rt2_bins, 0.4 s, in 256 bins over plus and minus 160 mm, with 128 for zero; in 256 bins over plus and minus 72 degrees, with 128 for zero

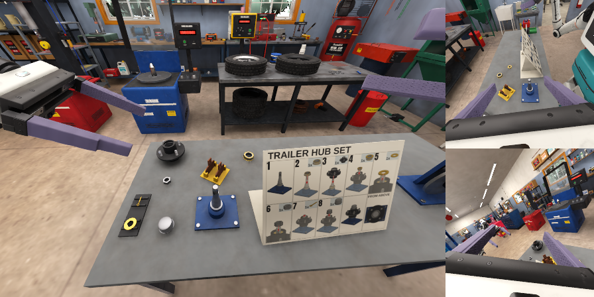R 380 -259 1284, 57 82 -2, 63 -46 -62, 128. L 419 171 1163, 13 -81 -57, -99 -15 0, 128. Base. Camera 153 -4 1335, 74 -3 -67, -5 -100 0

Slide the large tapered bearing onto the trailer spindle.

0 157 172 129 132 137 143 0 128 128 128 128 128 128 0 128 128 128
